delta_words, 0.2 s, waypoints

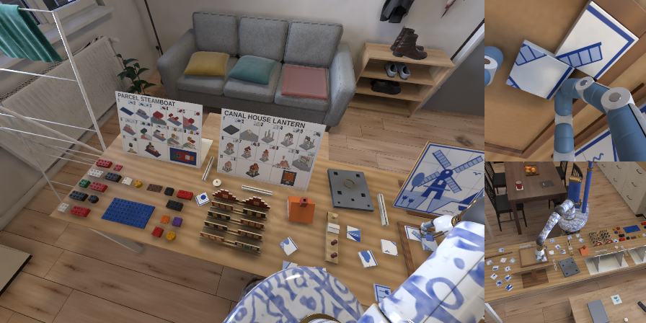R 704 756 212, 13 99 8, 20 -10 98, 40, tips 0 -71 147, 6 1 145, -7 2 146. Base. Head 45 54. Camera 788, 0 81 59, 100 0 0

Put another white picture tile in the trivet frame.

R right 2 up 1 away 1 tipaway 1 ccw 1 tipleft 4 close 15i496499498m504500498 B500500500
